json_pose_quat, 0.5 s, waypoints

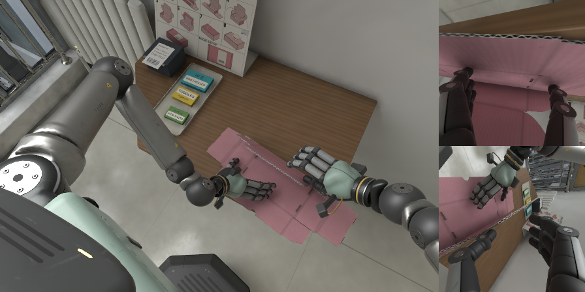R 514 -41 221, 1 81 -59, 0 59 81, 57, tips 0 -37 144, 23 38 147, 0 38 147, -23 38 147. L 483 91 24, 74 -14 -66, 10 99 -10, 126, tips 0 76 145, 23 -74 147, 0 -74 147, -23 -74 147. Base. Camera 185 -116 913, 31 35 -88, 68 -73 -6
{"right": {"position": [0.514, -0.041, 0.221], "rotation": [0.005, 0.001, 0.891, 0.454], "gripper": 0.057, "thumb": [0.000, -0.037, 0.144], "index": [0.023, 0.038, 0.147], "middle": [0.000, 0.038, 0.147], "ring": [-0.023, 0.038, 0.147]}, "left": {"position": [0.483, 0.091, 0.024], "rotation": [0.405, 0.028, 0.911, -0.066], "gripper": 0.126, "thumb": [0.000, 0.076, 0.145], "index": [0.023, -0.074, 0.147], "middle": [0.000, -0.074, 0.147], "ring": [-0.023, -0.074, 0.147]}, "base": [0.000, 0.000, 0.000]}

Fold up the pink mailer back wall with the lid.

{"right": {"position": [0.533, -0.033, 0.120], "rotation": [0.004, 0.000, 0.925, 0.379], "gripper": 0.062, "thumb": [0.000, -0.041, 0.145]}, "left": {"position": [0.483, 0.089, 0.018], "rotation": [0.402, 0.036, 0.912, -0.067], "gripper": 0.117, "thumb": [0.000, 0.068, 0.147], "index": [0.023, -0.070, 0.148]}}
